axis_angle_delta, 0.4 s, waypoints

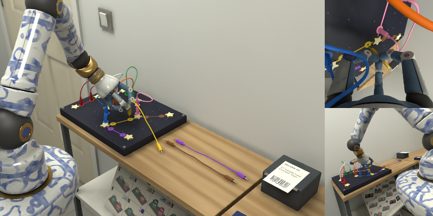R 518 92 79, 41 -54 -73, 39 -62 68, 1, tips 0 -7 130, 8 3 133, -9 4 133. Base. Camera -247 -901 788, 59 63 -50, 72 -69 -2

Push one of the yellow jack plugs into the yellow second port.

position: 0.1 -0.2 -0.6; rotation: -0.79 -0.61 0.00 2.1; gripper: 0.0; thumb: 0.0 0.5 -0.2; index: -1.2 -0.6 -0.9; middle: 1.1 -0.6 -0.9
base: 0.0 0.0 0.0
